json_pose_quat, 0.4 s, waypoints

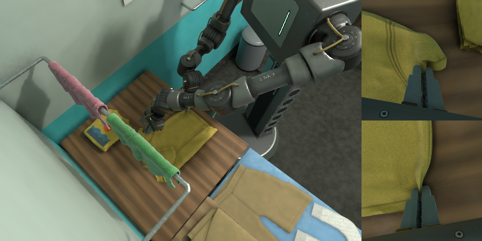R 440 -25 781, 20 13 -97, 44 -90 -2, 3. L 665 24 799, 48 4 -88, 11 -99 2, 4. Base. Camera 679 561 1882, -15 -43 -89, -93 37 -2
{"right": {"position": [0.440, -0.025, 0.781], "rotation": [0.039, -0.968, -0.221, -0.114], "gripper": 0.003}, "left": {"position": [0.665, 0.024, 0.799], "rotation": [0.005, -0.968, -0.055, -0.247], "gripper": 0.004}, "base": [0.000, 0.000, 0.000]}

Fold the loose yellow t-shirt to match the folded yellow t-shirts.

{"right": {"position": [0.434, -0.017, 0.792], "rotation": [0.013, -0.966, -0.224, -0.128], "gripper": 0.000}, "left": {"position": [0.653, 0.047, 0.827], "rotation": [-0.029, -0.964, -0.121, -0.236], "gripper": 0.000}}
